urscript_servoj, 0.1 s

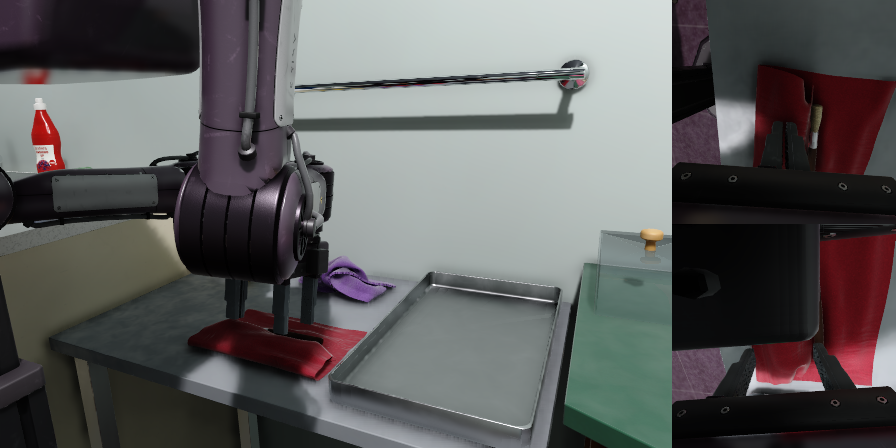R joints -7 -5 -20 93 -16 -99 -53, 338 -51 777, -21 0 -98, 98 -3 -21, 64. L joints -7 -3 -21 93 -11 -100 -60, 338 61 775, -21 1 -98, 98 -3 -21, 3. Torso joints 811. Base. Camera -257 -432 1104, 86 44 -25, 44 -90 -4
servoj([-0.1238, -0.0851, -0.3462, 1.6194, -0.2758, -1.7363, -0.9163]) # right
rq_move(107) # right
servoj([-0.1260, -0.0561, -0.3690, 1.6311, -0.1901, -1.7374, -1.0440]) # left
rq_move(248) # left
set_torso([0.811])
set_base([0.000, 0.000, 0.0000])

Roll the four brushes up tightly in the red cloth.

servoj([-0.1273, -0.0826, -0.3433, 1.6252, -0.2773, -1.7339, -0.9184]) # right
servoj([-0.1339, -0.0507, -0.3684, 1.6432, -0.1916, -1.7311, -1.0442]) # left
rq_move(245) # left
set_base([0.000, 0.000, 0.0002])
